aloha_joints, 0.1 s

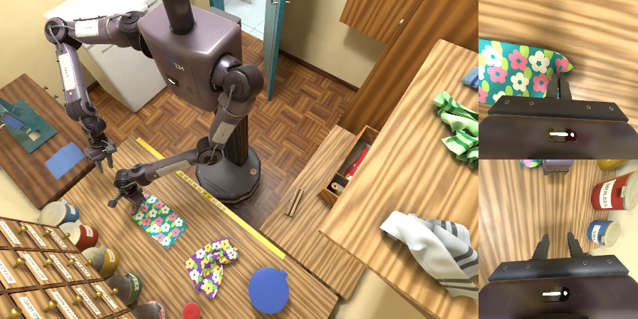R joints 84 64 -113 112 -35 -25 33, 516 -236 971, 50 14 -86, 87 1 50, 36. L joints 30 -8 -44 56 -2 -73 48, 568 -56 856, 31 5 -95, 3 -100 -5, 3. Torso joints 860. Base. Camera 471 504 1879, -32 -26 -91, -57 82 -4
[0.529, -0.144, -0.777, 0.980, -0.035, -1.268, 0.833, 0.03, 1.471, 1.119, -1.967, 1.948, -0.606, -0.444, 0.571, 0.33, 0.860, 0.000, 0.000, 0.000]

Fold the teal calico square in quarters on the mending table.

[0.521, -0.132, -0.770, 1.010, -0.039, -1.284, 0.828, 0.05, 1.472, 1.119, -1.966, 1.949, -0.608, -0.445, 0.572, 0.33, 0.860, 0.000, 0.000, 0.000]
